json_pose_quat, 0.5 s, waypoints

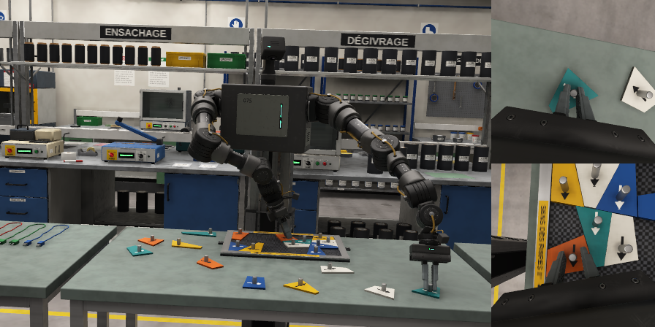R 243 146 31, -19 36 -91, 89 46 0, 28. L 625 647 22, 40 5 -92, 14 -99 0, 13. Base. Camera 2239 487 581, -96 -25 -14, -26 97 4
{"right": {"position": [0.243, 0.146, 0.031], "rotation": [0.178, -0.509, -0.835, -0.109], "gripper": 0.028}, "left": {"position": [0.625, 0.647, 0.022], "rotation": [0.013, -0.976, -0.070, -0.206], "gripper": 0.013}, "base": [0.000, 0.000, 0.000]}

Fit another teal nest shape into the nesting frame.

{"right": {"position": [0.248, 0.136, 0.067], "rotation": [0.172, -0.510, -0.836, -0.107]}, "left": {"position": [0.620, 0.635, 0.067], "rotation": [0.016, -0.975, -0.079, -0.206], "gripper": 0.000}}
